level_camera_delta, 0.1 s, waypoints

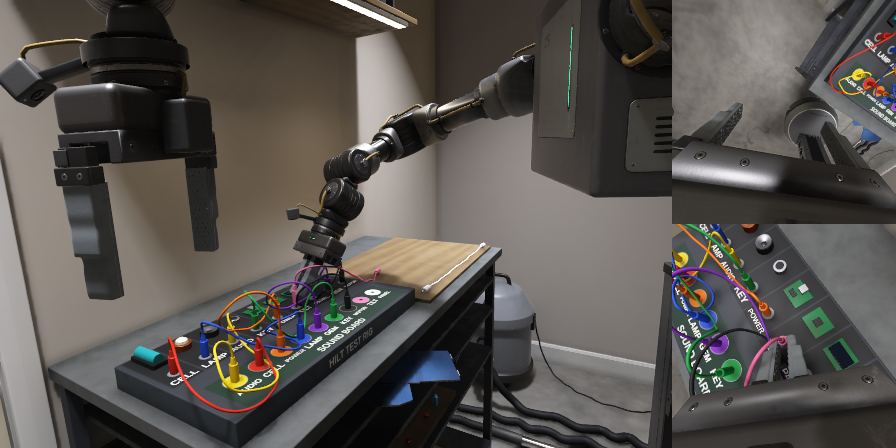R -90 293 829, -46 82 -34, -59 0 81, 11. L -138 79 321, 0 100 0, 25 0 97, 110. Base. Camera 364, -1 19 98, 100 5 0

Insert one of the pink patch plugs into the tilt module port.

R500508500500499500489 L500500500 B500500500
